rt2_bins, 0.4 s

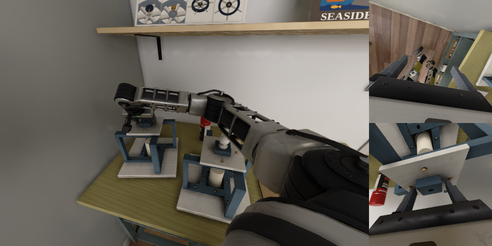R 599 -236 1054, 45 -37 -82, 64 77 0, 72. L 300 239 1077, 0 0 -100, 64 -77 0, 110. Base. Head -40 33. Camera 108 -58 1362, 64 -54 -55, -65 -76 0

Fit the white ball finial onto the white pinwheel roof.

0 104 109 157 136 138 138 88 128 128 128 128 128 128 0 128 128 128 128 128
